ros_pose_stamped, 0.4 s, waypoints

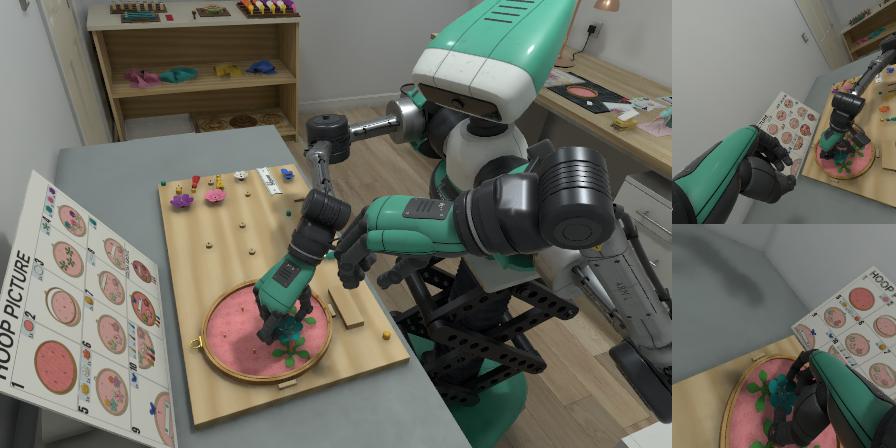R 518 227 879, -1 0 -100, 81 59 -1, 24, tips 16 20 106, 16 74 107, 6 44 67, -10 41 60, -21 40 55. L 440 383 1156, 20 -16 -97, -77 59 -26, 12, tips 15 -33 125, 21 -60 125, 4 -60 126, -12 -61 122, -28 -63 109. Base. Camera 583 724 1504, -21 -76 -61, -97 22 6
right_pose: {position: {x: 0.5180, y: 0.2269, z: 0.8792}, orientation: {x: -0.455, y: -0.891, z: 0.003, w: 0.002}}
right_gripper: {position: 0.0239}
right_thumb: {thumb_x: 0.0161, thumb_y: 0.0200, thumb_z: 0.1061}
right_index: {index_x: 0.0164, index_y: 0.0739, index_z: 0.1073}
right_middle: {middle_x: 0.0065, middle_y: 0.0439, middle_z: 0.0674}
right_ring: {ring_x: -0.0097, ring_y: 0.0412, ring_z: 0.0602}
right_little: {little_x: -0.0214, little_y: 0.0398, little_z: 0.0546}
left_pose: {position: {x: 0.4401, y: 0.3829, z: 1.1564}, orientation: {x: -0.439, y: 0.889, z: -0.118, w: 0.054}}
left_gripper: {position: 0.0120}
left_thumb: {thumb_x: 0.0147, thumb_y: -0.0333, thumb_z: 0.1247}
left_index: {index_x: 0.0210, index_y: -0.0601, index_z: 0.1253}
left_middle: {middle_x: 0.0041, middle_y: -0.0603, middle_z: 0.1256}
left_ring: {ring_x: -0.0125, ring_y: -0.0611, ring_z: 0.1218}
left_little: {little_x: -0.0275, little_y: -0.0630, little_z: 0.1093}
base: {forward: 0.0000, left: 0.0000, turn_left: 0.000}

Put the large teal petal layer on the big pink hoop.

right_pose: {position: {x: 0.5173, y: 0.2433, z: 0.8679}, orientation: {x: -0.455, y: -0.890, z: -0.002, w: 0.002}}
right_gripper: {position: 0.0089}
right_thumb: {thumb_x: 0.0161, thumb_y: 0.0229, thumb_z: 0.1054}
right_index: {index_x: 0.0164, index_y: 0.0706, index_z: 0.1063}
right_middle: {middle_x: 0.0065, middle_y: 0.0439, middle_z: 0.0673}
right_ring: {ring_x: -0.0098, ring_y: 0.0414, ring_z: 0.0600}
right_little: {little_x: -0.0203, little_y: 0.0398, little_z: 0.0552}
left_pose: {position: {x: 0.4404, y: 0.3827, z: 1.1561}, orientation: {x: -0.439, y: 0.889, z: -0.118, w: 0.054}}
left_gripper: {position: 0.0121}
left_thumb: {thumb_x: 0.0146, thumb_y: -0.0329, thumb_z: 0.1246}
left_index: {index_x: 0.0210, index_y: -0.0601, index_z: 0.1256}
left_middle: {middle_x: 0.0041, middle_y: -0.0605, middle_z: 0.1257}
left_ring: {ring_x: -0.0125, ring_y: -0.0608, ring_z: 0.1218}
left_little: {little_x: -0.0273, little_y: -0.0634, little_z: 0.1093}
base: {forward: 0.0002, left: 0.0005, turn_left: 0.000}
